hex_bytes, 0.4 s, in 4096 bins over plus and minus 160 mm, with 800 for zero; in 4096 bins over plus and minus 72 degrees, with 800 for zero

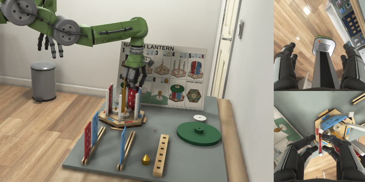R 23 511 1328, 0 100 0, -62 0 -78, 16, tips 18 -17 146, 18 15 145, -18 16 145, -18 -12 146. L -385 436 1523, 0 100 0, 66 0 -75, 126, tips 18 74 147, 18 -74 147, -18 -74 147, -18 74 147. Base. Camera 657, 3 37 93, 100 -7 0

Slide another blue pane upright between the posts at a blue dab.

800800800800800800D128007F280480081080680080F8068007C080D800800800800800800000800800800800800800800800800800800800800800800
